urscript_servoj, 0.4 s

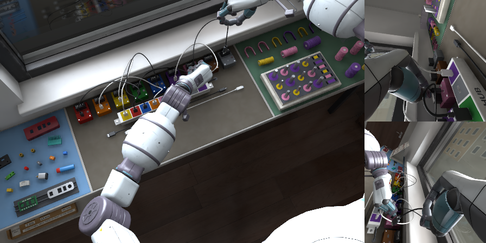R joints 91 52 -91 70 143 -54 -76, 800 -289 276, 11 32 -94, 31 89 34, 0, tips 25 49 134, 28 65 136, 9 56 78. L joints 51 17 -62 83 30 -25 -39, 780 -161 85, 76 -11 -64, -3 98 -21, 0, tips 22 -47 154, 25 -66 155, 9 -56 79. Torso joints 557. Base. Camera 148 151 1299, 34 -14 -93, -39 -92 0
servoj([1.5819, 0.9097, -1.5808, 1.2142, 2.4919, -0.9450, -1.3277]) # right
rq_move(255) # right
set_thumb([0.025, 0.049, 0.134]) # right
set_index([0.028, 0.065, 0.136]) # right
set_middle([0.009, 0.056, 0.078]) # right
servoj([0.8984, 0.2951, -1.0840, 1.4465, 0.5249, -0.4420, -0.6730]) # left
rq_move(255) # left
set_thumb([0.022, -0.047, 0.154]) # left
set_index([0.025, -0.066, 0.155]) # left
set_middle([0.009, -0.056, 0.079]) # left
set_torso([0.557])
set_base([0.000, 0.000, 0.0000])

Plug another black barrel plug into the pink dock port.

servoj([1.5762, 0.9069, -1.5778, 1.2086, 2.4923, -0.9455, -1.3323]) # right
set_thumb([0.026, 0.061, 0.128]) # right
set_index([0.030, 0.054, 0.130]) # right
set_middle([0.009, 0.056, 0.079]) # right
servoj([0.8944, 0.2954, -1.0922, 1.4258, 0.5279, -0.4172, -0.6799]) # left
rq_move(254) # left
set_thumb([0.022, -0.058, 0.151]) # left
set_index([0.027, -0.055, 0.152]) # left
set_base([0.000, 0.000, -0.0002])
